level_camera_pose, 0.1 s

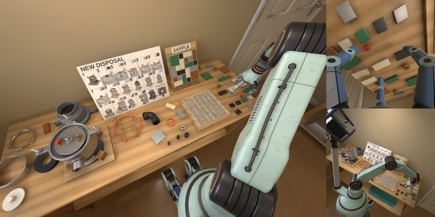R 478 582 536, -9 99 6, -84 -11 52, 109, tips 0 -63 146, 54 31 147, -54 31 146. Base. Camera 637, 0 83 55, 100 0 0
R620645384491599506416489552109t500500500i500500500m500500500 B500500500

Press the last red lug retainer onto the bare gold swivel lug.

R615646386485598509415483549110
